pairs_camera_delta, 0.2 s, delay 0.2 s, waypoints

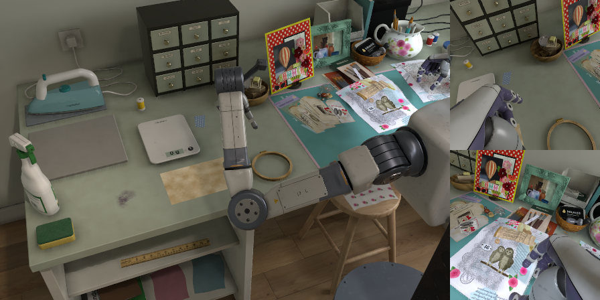R 707 -237 1616, -36 83 42, -56 -55 62, 26, tips 15 18 124, 15 75 125, 6 44 74, -10 40 66, -22 39 60. L 58 -97 1351, 41 67 62, 42 46 -78, 72, tips 15 12 123, 16 -105 124, 6 -44 74, -10 -40 66, -22 -39 60. Base. Camera 1344, -1 -74 -67

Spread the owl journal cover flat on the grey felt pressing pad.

R: position x=+0 y=+0 z=+0 grip=+1 thumb thumb_x=+0 thumb_y=+0 thumb_z=+0 index index_x=+0 index_y=+1 index_z=+0 middle middle_x=+0 middle_y=+0 middle_z=+0 ring ring_x=+0 ring_y=+0 ring_z=+0 little little_x=+1 little_y=+0 little_z=+0 | L: position x=+45 y=-10 z=+48 rotation rx=-1.7 ry=+6.3 rz=-5.7 grip=-1 thumb thumb_x=+0 thumb_y=+0 thumb_z=+0 index index_x=+0 index_y=+0 index_z=+0 middle middle_x=+0 middle_y=+0 middle_z=+1 ring ring_x=+0 ring_y=+0 ring_z=+0 little little_x=+1 little_y=+0 little_z=+1
